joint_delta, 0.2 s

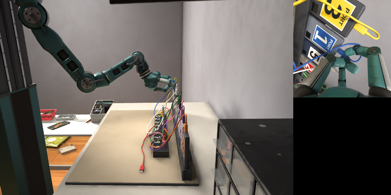R joints -31 26 92 -10 -92 18, 628 252 163, 91 16 -38, 37 8 92, 24, tips 0 29 107, 14 8 136, -14 8 137. Torso joints 731. Base. Camera 759 -858 436, -23 93 -27, 97 24 -3

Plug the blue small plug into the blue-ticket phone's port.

R500499489501507501485t500499501i484490487m516491487 B500500500
